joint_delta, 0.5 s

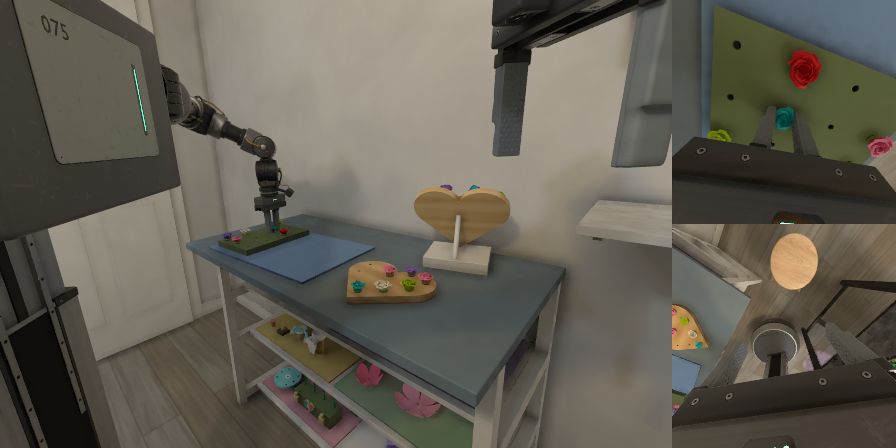R joints 126 22 -125 88 -72 34 152, 574 -234 336, 0 0 -100, 0 -100 0, 110. L joints 89 103 -117 100 -62 -4 47, 215 667 45, 0 0 -100, -62 -78 0, 23. Torso joints 769. Camera 411 -453 345, 3 97 -26, 100 -4 -5

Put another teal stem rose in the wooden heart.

R499499499497500501498500 L505506589550403498545499
